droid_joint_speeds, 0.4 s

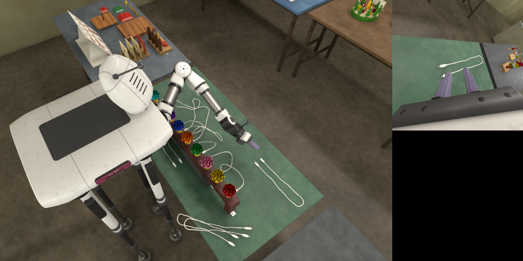R joints -40 109 111 128 -37 -25 48, 691 -260 955, 42 -65 -63, -10 -73 68, 28. Torso joints 680. Base. Camera -9 -721 2248, 32 47 -82, 81 -58 -2

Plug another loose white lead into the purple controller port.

[-0.01, 0.00, 0.00, 0.00, 0.00, 0.01, 0.00, 0.74, 0.000, -0.004, -0.112, 0.000]
